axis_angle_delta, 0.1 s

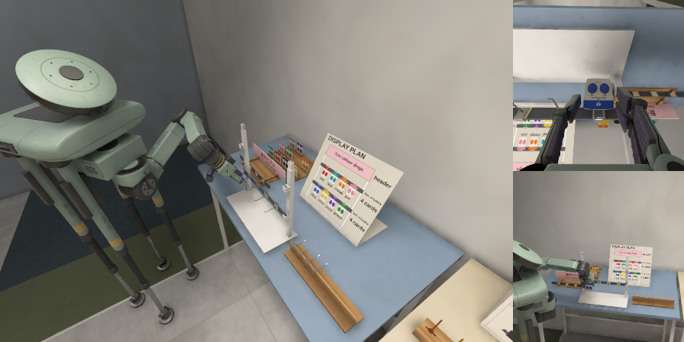R 604 180 139, 34 43 -84, -78 63 0, 58. Base. Camera 975 -492 747, -32 73 -60, 93 36 -7

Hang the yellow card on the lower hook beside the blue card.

position: -0.5 -1.1 2.5; rotation: -0.62 -0.34 -0.71 0.7
base: 0.0 0.0 0.0
